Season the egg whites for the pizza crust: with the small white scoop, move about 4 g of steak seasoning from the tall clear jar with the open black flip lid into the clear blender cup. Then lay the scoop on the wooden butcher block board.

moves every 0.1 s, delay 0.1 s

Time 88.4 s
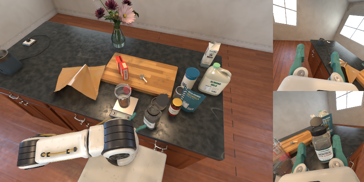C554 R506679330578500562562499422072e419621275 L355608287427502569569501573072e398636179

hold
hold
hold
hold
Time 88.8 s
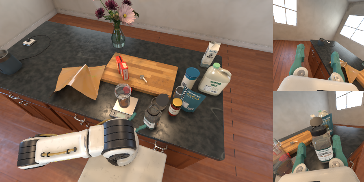C554 R506679330578500562562499422072e419621276 L355608287427502569569501573072e398636179

done
